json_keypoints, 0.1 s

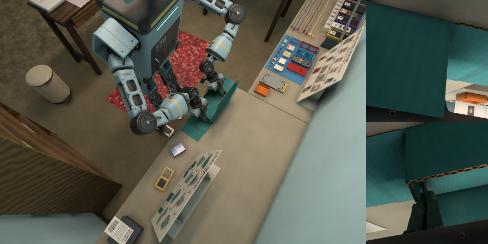R 431 -160 35, 54 -4 -84, 7 100 0, 3. L 447 50 24, 69 -6 -72, 10 100 0, 3. Base. Camera 598 -639 1120, -23 33 -92, 86 52 -3
{"right": {"points": [366.2, -155.7, 136.0, 429.8, -171.3, 34.8, 431.4, -148.7, 34.9]}, "left": {"points": [364.4, 57.2, 110.5, 448.2, 60.8, 23.9, 446.0, 38.3, 23.8]}, "base": [0.0, 0.0, 0.000]}

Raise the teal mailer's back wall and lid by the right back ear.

{"right": {"points": [368.1, -156.1, 132.2, 428.5, -191.3, 29.8, 433.0, -128.8, 30.1]}, "left": {"points": [365.0, 57.6, 104.3, 449.8, 59.4, 18.8, 447.8, 39.5, 18.7]}, "base": [0.2, -0.1, 0.000]}
